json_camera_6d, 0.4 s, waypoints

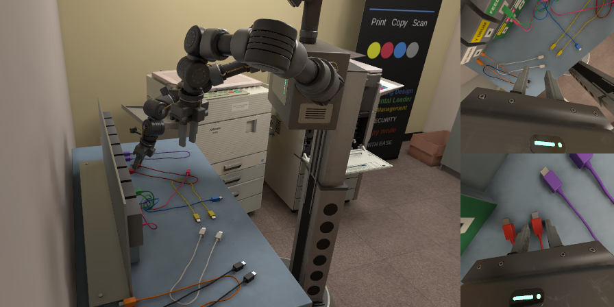R -416 49 1650, -45 76 47, 25 -39 88, 32. L -127 -39 1092, -13 87 47, 62 -30 73, 32. Base. Camera 789, 6 -90 -43
{"right": {"position": [-0.416, 0.049, 1.650], "rotation": [-0.858, -0.514, 0.016, 0.253, -0.395, 0.883], "gripper": 0.032}, "left": {"position": [-0.127, -0.039, 1.092], "rotation": [-0.777, -0.385, 0.498, 0.616, -0.304, 0.727], "gripper": 0.032}, "base": [0.000, 0.000, 0.000]}

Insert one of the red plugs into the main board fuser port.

{"right": {"position": [-0.416, 0.048, 1.651], "rotation": [-0.858, -0.514, 0.017, 0.254, -0.395, 0.883], "gripper": 0.000}, "left": {"position": [-0.127, -0.039, 1.092], "rotation": [-0.777, -0.384, 0.498, 0.616, -0.304, 0.727], "gripper": 0.032}, "base": [0.000, 0.000, 0.000]}
